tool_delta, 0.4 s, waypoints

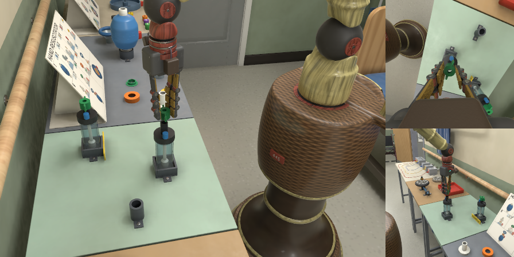R -57 536 775, 0 100 -1, -83 0 -57, 29. Camera 759, 2 61 79, 100 -4 0

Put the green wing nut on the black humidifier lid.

R494501514500499496471
